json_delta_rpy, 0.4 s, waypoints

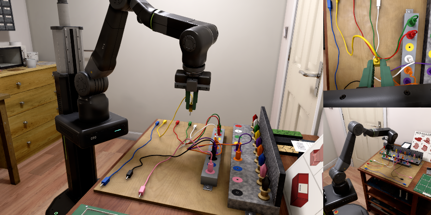R 603 79 162, -19 18 -97, 81 59 -4, 11. Camera 1119 -547 407, -69 66 -30, 69 73 0

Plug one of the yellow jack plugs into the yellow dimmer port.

{"arm": {"position": {"x": 53.2, "y": 60.4, "z": -12.0}, "rotation": {"roll": 15.2, "pitch": 9.7, "yaw": 3.5}, "grip": 0.00}}
